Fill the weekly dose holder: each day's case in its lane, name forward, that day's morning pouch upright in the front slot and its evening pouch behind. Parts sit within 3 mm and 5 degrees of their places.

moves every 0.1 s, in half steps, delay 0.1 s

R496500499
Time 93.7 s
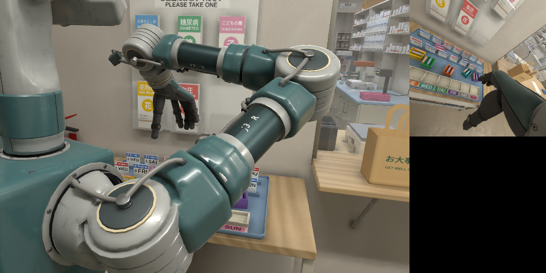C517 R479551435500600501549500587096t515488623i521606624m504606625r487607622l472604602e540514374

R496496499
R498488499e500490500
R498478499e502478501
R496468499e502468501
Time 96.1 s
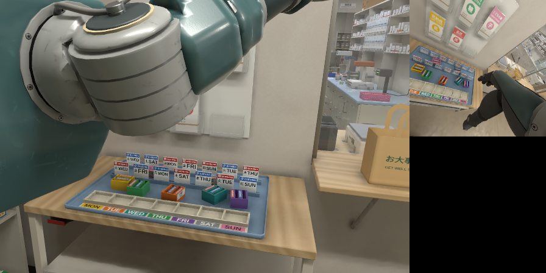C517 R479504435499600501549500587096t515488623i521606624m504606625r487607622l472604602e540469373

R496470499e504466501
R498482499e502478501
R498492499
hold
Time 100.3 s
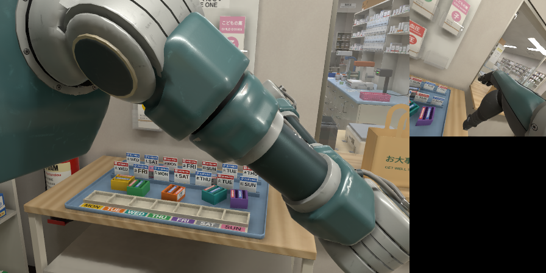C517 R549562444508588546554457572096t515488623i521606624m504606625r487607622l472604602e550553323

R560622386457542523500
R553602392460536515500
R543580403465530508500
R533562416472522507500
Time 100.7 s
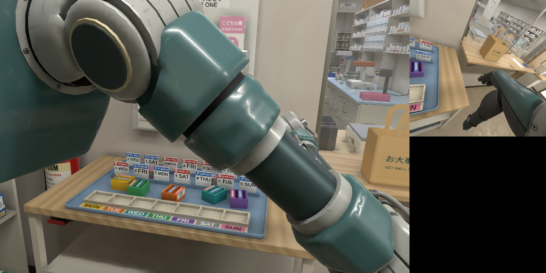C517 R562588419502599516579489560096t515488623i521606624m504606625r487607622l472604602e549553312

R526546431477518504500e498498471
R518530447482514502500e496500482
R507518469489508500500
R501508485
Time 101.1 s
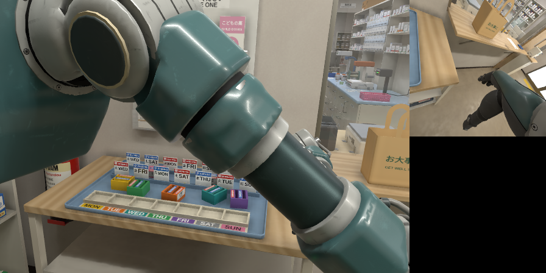C517 R567597405500600501586500551096t515488623i521606624m504606625r487607622l472604602e549553307

hold
hold
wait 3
R496496500
hold
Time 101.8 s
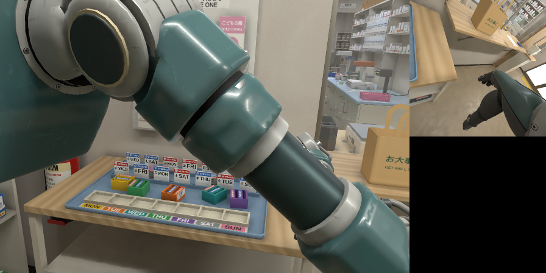C517 R567598404500600500586500551096t515488623i521606624m504606625r487607622l472604602e549553307

hold
hold
B502503503
B509510510
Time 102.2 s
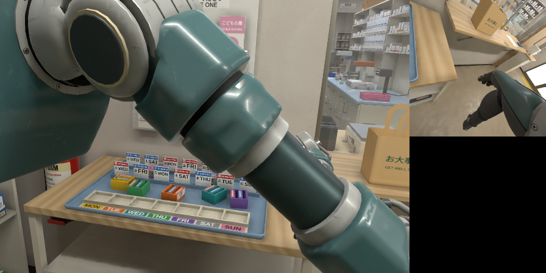C517 R567597404500600500586500551096t515488623i521606624m504606625r487607622l472604602e548553308

B518520521
B526531531
B532539539
B537545545
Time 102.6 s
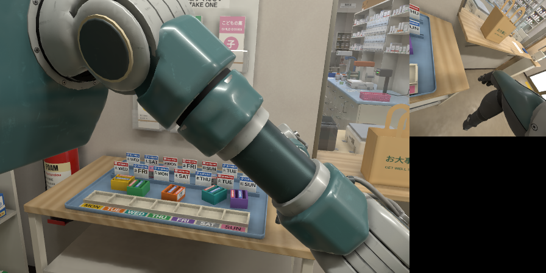C517 R554597429500600500582500558096t515488623i521606624m504606625r487607622l472604602e544553331

B539548549
B540550550
B539548548
R498498495 B536544544
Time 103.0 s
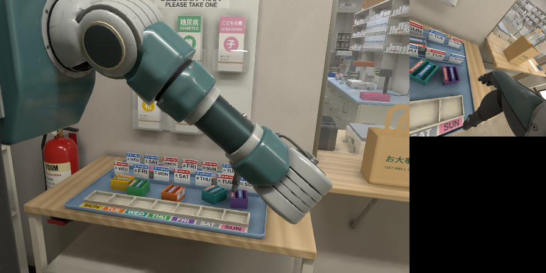C517 R531597465500600500573500568096t515488623i521606624m504606625r487607622l472604602e536553362

B531538539
R500498494500500500500 B525531531
B518522522
B510511511
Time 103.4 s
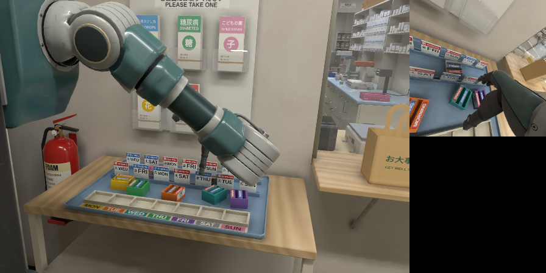C517 R508597493500600500565500576096t515488623i521606624m504606625r487607622l472604602e523552392

hold
hold
hold
hold
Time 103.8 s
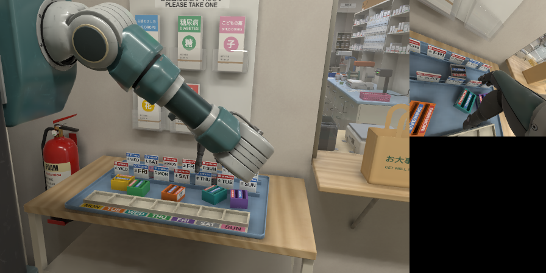C517 R507597494500600500565500576096t515488623i521606624m504606625r487607622l472604602e521552397

hold
hold
hold
hold
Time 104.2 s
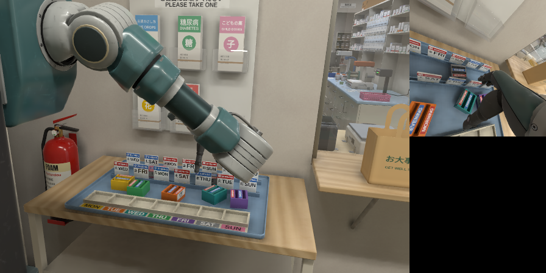C517 R506597495500600500565500576096t515488623i521606624m504606625r487607622l472604602e521553398

hold
Ri499500500m500493500r500499500
Ri497500500m500467494r500480501l501492504
Ri495500500m501445473r501448487l503463506
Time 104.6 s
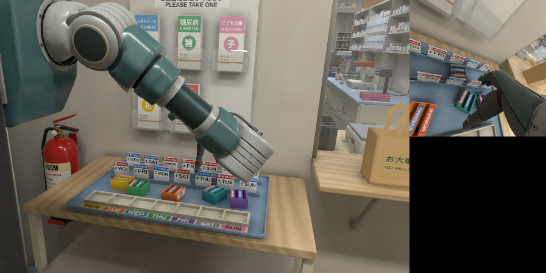C517 R506597495500600500565500576096t515488623i520606624m504601625r487605622l472604602e521553398

Rm502450457r502438457l507439486
Ri497500500m502474462r502460448l506448460
Rr502487462l504475456
Rm500498493r501499488l500497475
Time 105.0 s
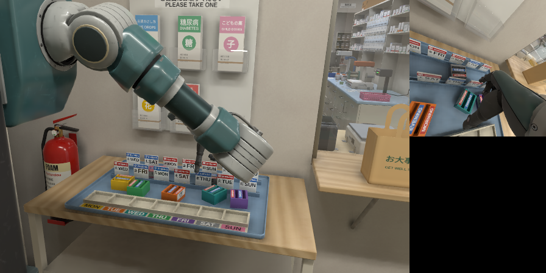C517 R506597495500600500565500576072t515488623i516605624m506544582r490540575l479539578e521553398

Rm500499494r500500498l500500492
R498502499t500502501i500493502r500500497l500501495
R503518499t500508501i500491501
R507536498t500512501i500492501
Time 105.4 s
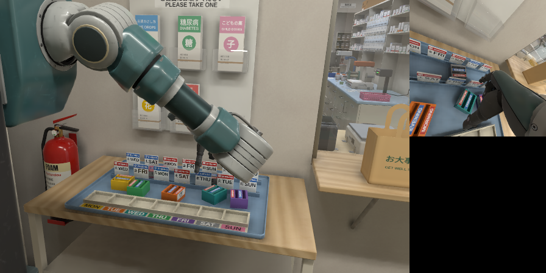C517 R506599495500600500565500576066t515490624i515599625m506543574r490540567l478539560e520553398

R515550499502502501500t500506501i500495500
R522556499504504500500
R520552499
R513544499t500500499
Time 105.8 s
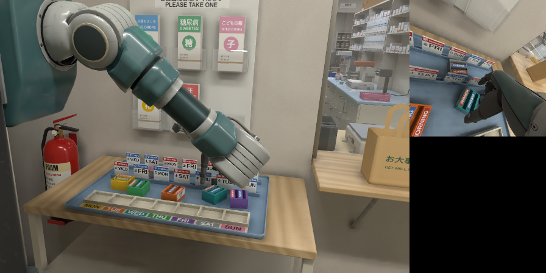C517 R511610496500600501566499575057t515497625i515594625m506543574r490540566l478539560e518556396

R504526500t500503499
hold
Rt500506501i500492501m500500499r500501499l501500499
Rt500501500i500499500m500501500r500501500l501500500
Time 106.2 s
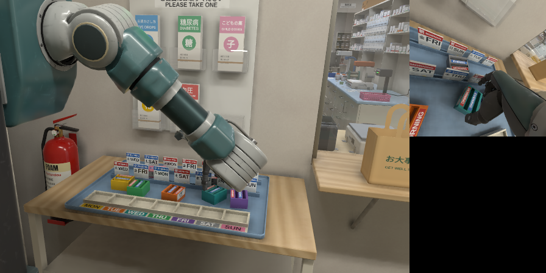C517 R512614496500600502566499575053t515500624i515593626m506543574r490540566l478539560e517556396

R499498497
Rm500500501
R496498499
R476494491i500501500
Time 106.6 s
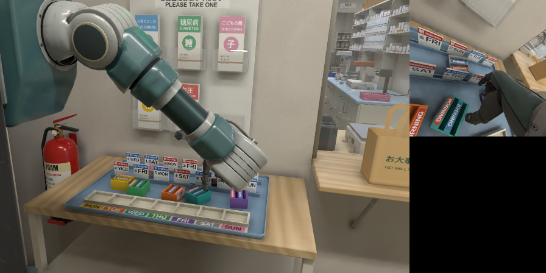C517 R512614496500600502566499575052t516501624i515593626m506544574r490541566l479540560e518556395

R451488482502500501500
R436494476502498501500
R435506474e488514491
R455508483
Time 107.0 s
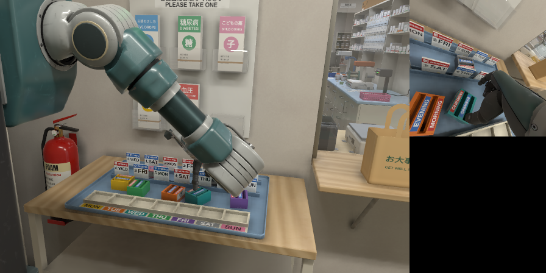C517 R500613492500600503565498576053t515501624i515593626m506544575r490541566l479540560e515559393

R481504493
hold
hold
hold
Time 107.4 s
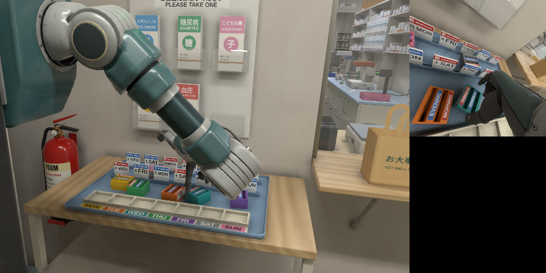C517 R498614491499600502565499576053t515501624i515593626m506544575r490541566l479540560e515560393

hold
R496514499
R496528500501498498500t500501500i500499500
R496532500t500505500i500496500m500500499r500500499
R496528499t500501500i500499500r500499500
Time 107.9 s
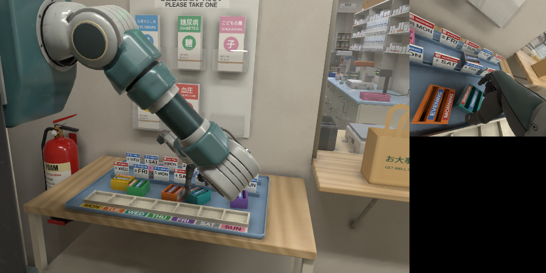C517 R498617491500600502565498576053t515501624i515593626m506544575r490541566l479540560e514561393

R497516497
hold
R498498499500500500500m500500501
hold
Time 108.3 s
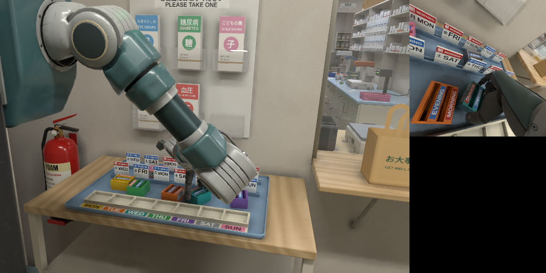C517 R498621491500600502565498576051t515502624i515592626m506544575r490540566l479540560e512562393

Rt500503500i500498500
Rt500505500i500496500
Rt500505500i500496500
Rt500505500i500496500
Rt500505500i500496500
Rt500502500i500498500
Rt500509500i500491500m500500498r500501498l500500498
Rt500515499i501485499m500500497r500500497
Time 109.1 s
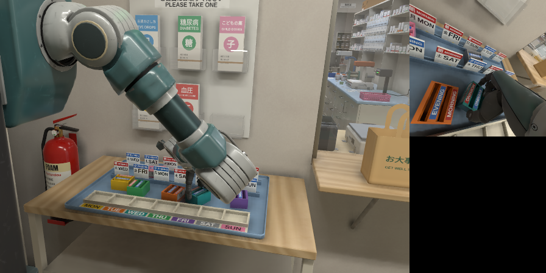C517 R498621491500600502565498576043t515507624i515588625m506544575r490540566l479540560e512562393

R498496499t500518499i501482499m500500497r500500497l500500497
R498482499t501519498i501481499m500500497r500500497
R499464497m500500497r500500497l501500498
R499454497m500500497r500500497l501501498
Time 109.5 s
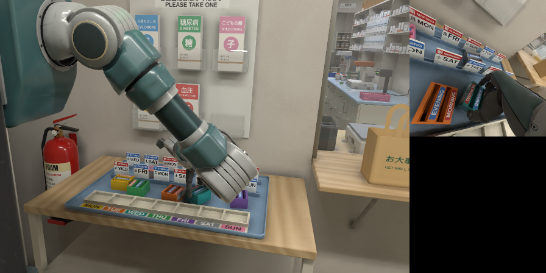C517 R498618491500600502565498576041t515509624i515586625m506544571r490540562l479540556e513562393

R497452497m500500497r500500497l500501498
R493456497500494500500
R487464495500484500500m500500497r500501497l500500498
R478474492497470501500
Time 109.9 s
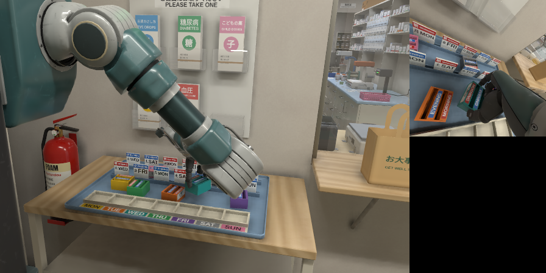C517 R496608491500600503561498580041t515509624i515587625m506544567r491540559l479541554e516558393

R466482487497458501500m500500497l500501498e533462491
R458488486497448501500
R454492485496442500500m500501498r499501499l500501498
R452494484496440500500
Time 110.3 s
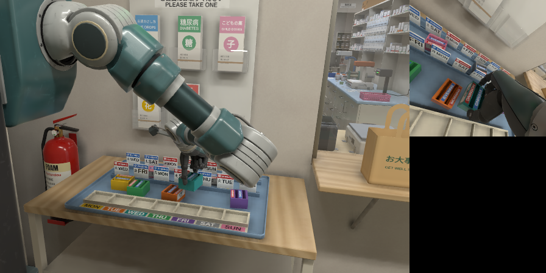C517 R489606488499600499528501596041t515509624i515587625m506544564r490541557l478542552e523550391

R452496484496438500500
R451498482496438500500r500502499
R452500484496440500500
R452502484496440499500
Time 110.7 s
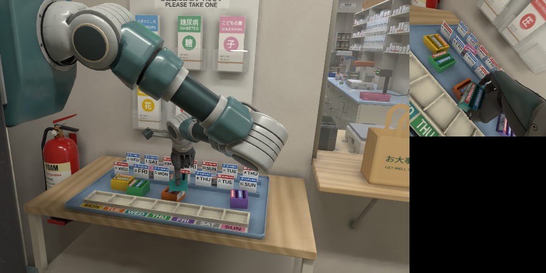C517 R479605485501600496483504598041t515509624i515587625m506545563r490543556l478542551e527544393

R452504484496440499500
R451504484496440499500
R451506484495440496500
R451508484495438496500
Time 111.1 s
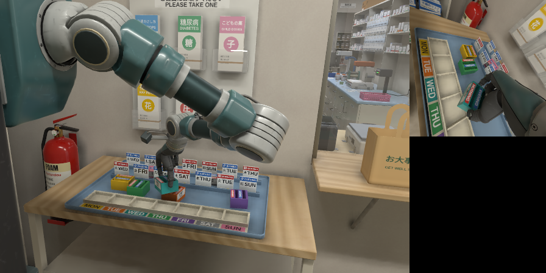C517 R470606482504600495447507584041t515509624i515587625m506545563r490543556l478542550e528542397

R451508484497438497500
R453510483498440495500
R451512482498440495500
R455514483497444497500
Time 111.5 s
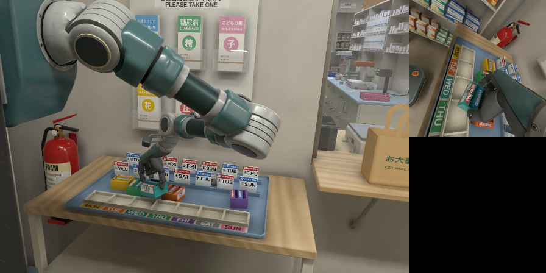C517 R459609478511599496413512547041t515509624i515587625m506545563r490543556l478542550e525544408

R461514485499452497500
R472510490501464498500
R481508493501478498500
R491504497501490498500
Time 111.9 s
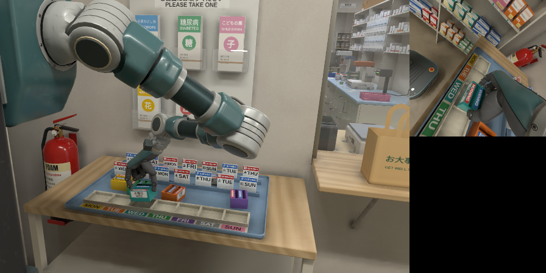C517 R453612476514599499403514521041t515509624i515587625m506545563r490543556l478542550e522546413

hold
hold
hold
R496508499495500502500
R496518499492500504500
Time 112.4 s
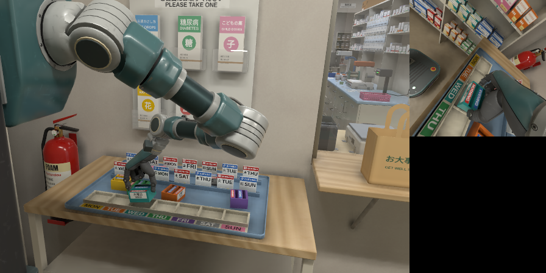C517 R453612476514599499403514520041t515509624i515587625m506545563r490543556l478542550e521547414

R496518500
R498514499
R492508499
R489504500
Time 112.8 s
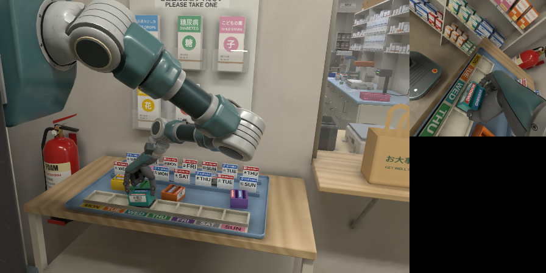C517 R452616476513599496403513520041t515509624i515587625m506545563r490543556l478542550e520548414

R494504500502500507500
R501508498504500517500
R506512496505500521500
R508512496504500518500
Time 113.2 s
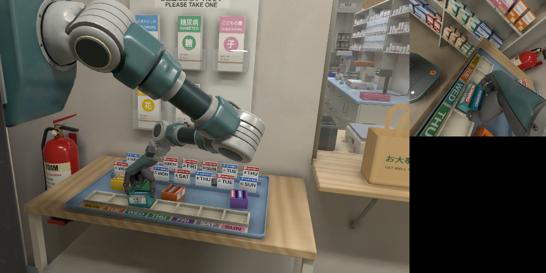C517 R452617476505600498402505520042t515507624i515585626m506545563r490543556l478542550e521549411

R505508498502502511500
R503502499
hold
hold
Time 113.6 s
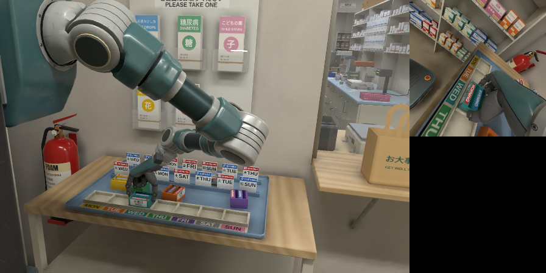C517 R453619476498600499402498520042t515508624i515585626m506545563r490543556l478542550e521549409

hold
Rt500515499i501487499
R499498497t500505500i500496500
Rt500499500i500501500
Rt500498500
R496498499t500498500i500501500
R496496499t500498500i500502500
R496486499t500495500i500505500m500500502r500499501l500499501
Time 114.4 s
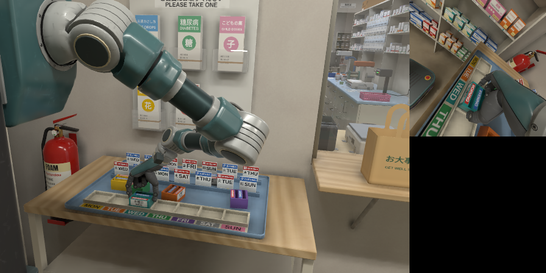C517 R453619476498600499402498520046t515505624i515587625m506545563r490543556l478542550e521549409

R500474500t500496500i500504500m500499506r500499502l501497503
R510466508500502500500m500500506r500498506l500499504
R523466517500504500500t500504500i500498500m500499509r500498509l501499508
R549476535500510500500t500505500i500497500m500500506
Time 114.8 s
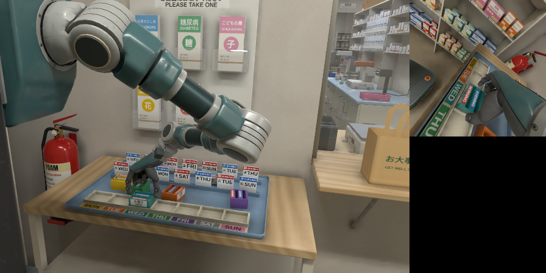C517 R455613477498600499402498521051t515501624i515592625m506544569r490541560l478540554e523546409

R568488551501514498500t501511501i501491501m500500502r500500502l500500502
R578498559501516498500t500502500i500499500m500500501r500500501l500500501
R575508556501516498500t500498500
R557512543503512499500
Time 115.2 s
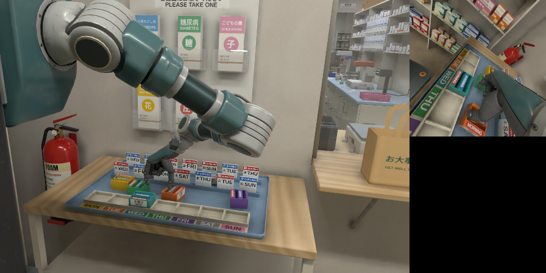C517 R467611487498600499405499530040t515509625i515585626m506544573r490540565l479539558e524544411

R533512525503508499500i500501500
R515508512
hold
hold
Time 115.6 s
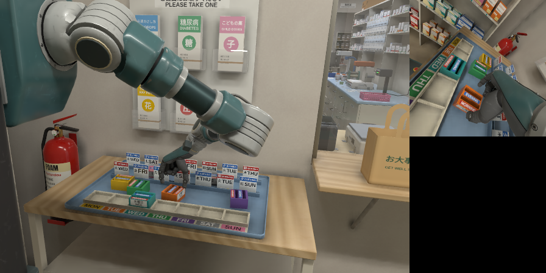C517 R476614493499600500407499536046t515505624i515589626m506543574r490540566l479539559e523545412

hold
R497514497500500500500
R498528495t500501500i500499500e494506504
R496532494t500503500i500498500
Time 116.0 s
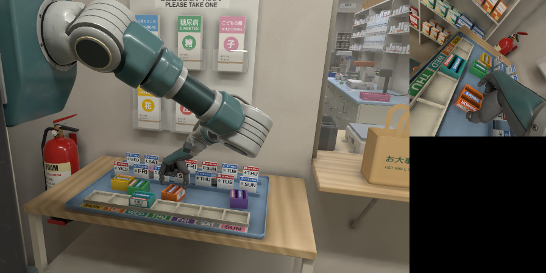C517 R476616493498600500407499536046t515505624i515589626m506543574r490540566l479539559e523545412

R499526497500500500500t500509500i500492500m500500498r500500498l500500498
R497516497t500501500i500499500m500501500r500500501l500500501
Rt500498500m500500501r500500501l500500501
Rm500500501
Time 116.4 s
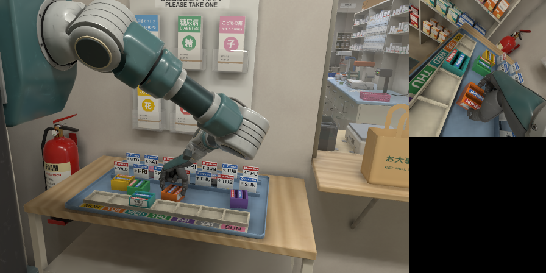C517 R476620493498600500407498536041t515509624i515586626m506544574r490540566l479539560e522547413

hold
R498500499t500502500i500498500
Rt500505500i500493500
Ri500496500
Rt500504500i500496500
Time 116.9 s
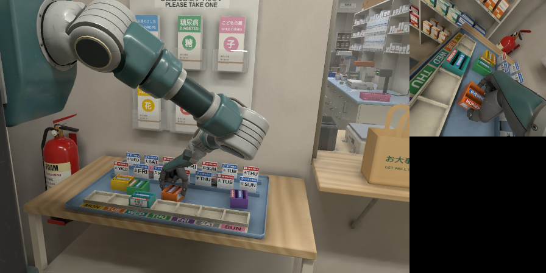C517 R476621493498600500407498536037t515511624i515582626m506544574r490540566l479539560e522547413

Rt500500499i500499500
Rt500506499i501493499m500500499r500500499l500500499
Rt501513499i502486498m500500497r500500497l501500497
Rt501517499i502483498
R499494497i501485498m500500497r500500497l501500497
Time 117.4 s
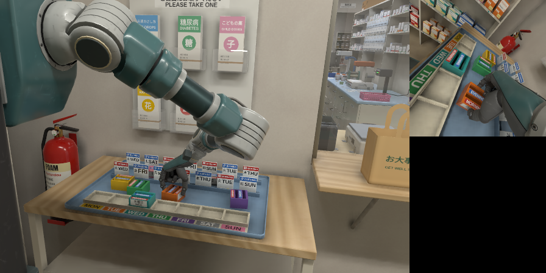C517 R476621493498600500407498536035t515511624i515580625m506544573r490540565l479539559e522547413

R499476497t501519498i501482498m500500497r500500497l501500497
R496458499m500500497r500500497
R491452497500506500500i501482497m500500497r500500497l500500498
R485456494500512500500
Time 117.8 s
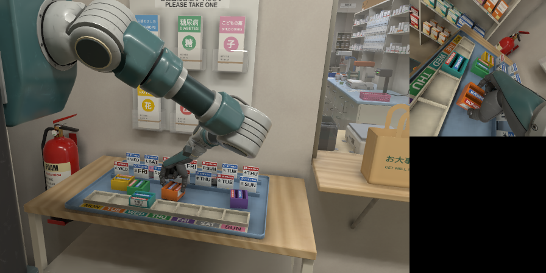C517 R476615493498600500407498536034t515512624i515580626m506544569r491540561l480539555e524544412

R478464492503520499500m500500497r500501497l500500498
R472472490503526499500
R466478487503528499500m500500497l500501498
R466482487501530498500r499501499
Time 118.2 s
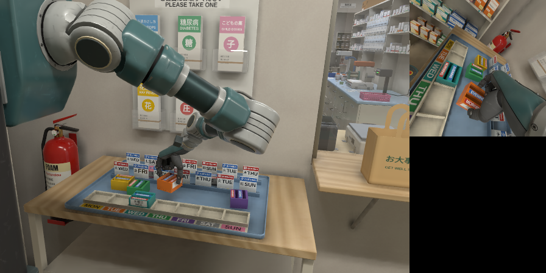C517 R472609492499600501412498548034t515512624i515580625m506544566r491541558l479539553e526542409

R466486489501530496500
R467488490503528497500m500501499r499501499l500501499
R466490487503528499500
R466492487503530499500
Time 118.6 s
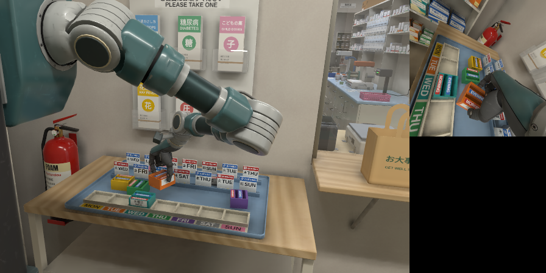C517 R465605489501600503426499568035t515512624i515580625m506544563r490542557l478541551e527543405

R462494488501532496500r500502499l500501500
R457494488501536496500
R454496487501538496500
R454498485502540494500
